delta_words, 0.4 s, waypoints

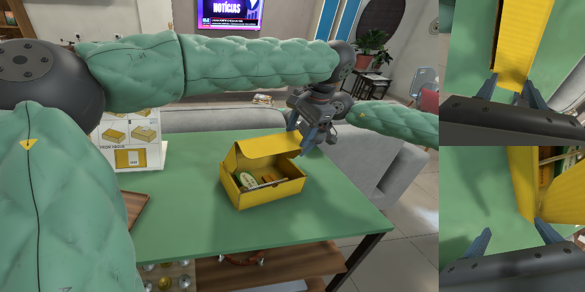R 285 433 609, -45 89 6, -86 -41 -32, 91. L 232 298 499, -6 98 17, -35 -18 92, 58. Camera 498, 2 57 82, 100 -3 0

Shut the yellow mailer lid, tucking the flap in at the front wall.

R left 1 down 15 tipaway 1 tipright 3 close 1 L right 3 down 66 near 8 tipaway 6 tipleft 2
